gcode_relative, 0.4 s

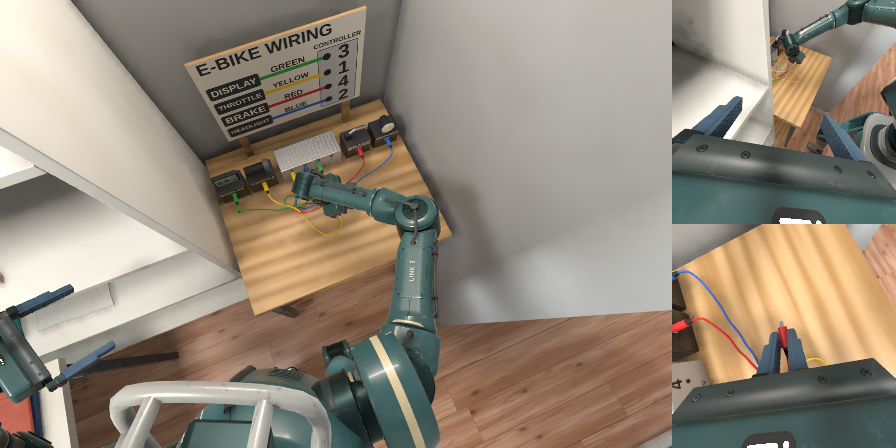R 487 -342 886, -12 -56 -82, -98 21 1, 11. L 336 212 1252, 34 -75 -56, -94 -33 -13, 110. Base. Camera 159 -171 1836, 29 -10 -95, -37 -93 -1

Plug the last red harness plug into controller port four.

T1 G91 G1 X28.8 Y-4.9 Z0.4 A0.3 B-0.2 C26.0 S0.0
